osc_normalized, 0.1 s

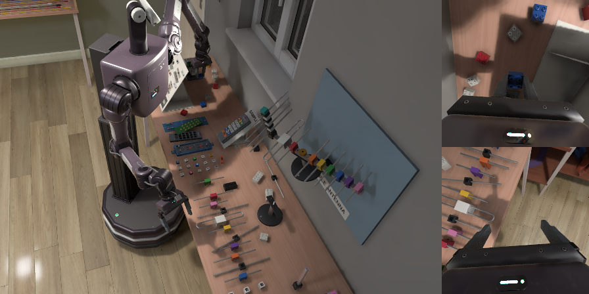R 436 -399 109, 45 -19 -88, -39 -92 0, 110. L 103 557 111, 0 -1 -100, -63 -77 0, 30. Base. Camera 797 -1141 1448, -20 66 -73, 92 37 9

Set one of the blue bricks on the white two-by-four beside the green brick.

[0.000, 0.000, 0.000, 0.000, 0.000, 0.000, -1.00, -0.099, 0.111, 0.012, 0.002, 0.004, -0.026, 0.63, 0.000, 0.000, 0.000]
